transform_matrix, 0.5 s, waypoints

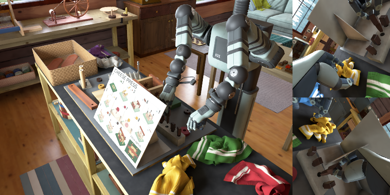R 570 71 977, 0 1 -100, 94 35 0, 1, tips 13 30 104, 15 51 105, 5 36 57, -8 34 51. L 563 244 978, 0 0 -100, -95 31 0, 24, tips 13 -14 104, 13 -64 105, 5 -37 62, -8 -34 56. Base. Camera 1167 745 1633, -48 -68 -55, -82 58 0
right matrix: -0.354 0.935 -0.002 0.570 0.935 0.354 0.006 0.071 0.006 0.000 -1.000 0.977; gripper: 0.001; thumb: 0.013 0.030 0.104; index: 0.015 0.051 0.105; middle: 0.005 0.036 0.057; ring: -0.008 0.034 0.051
left matrix: -0.310 -0.951 0.004 0.563 -0.951 0.310 0.000 0.244 -0.001 -0.004 -1.000 0.978; gripper: 0.024; thumb: 0.013 -0.014 0.104; index: 0.013 -0.064 0.105; middle: 0.005 -0.037 0.062; ring: -0.008 -0.034 0.056
base: 0.000 0.000 0.000

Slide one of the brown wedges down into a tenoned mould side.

right matrix: -0.354 0.935 -0.004 0.565 0.935 0.354 0.004 0.028 0.005 -0.002 -1.000 1.033; gripper: 0.000; thumb: 0.014 0.044 0.099; index: 0.016 0.037 0.100; middle: 0.005 0.037 0.054; ring: -0.008 0.035 0.048
left matrix: -0.310 -0.951 0.004 0.564 -0.951 0.310 0.000 0.245 -0.002 -0.004 -1.000 0.978; gripper: 0.023; thumb: 0.013 -0.015 0.104
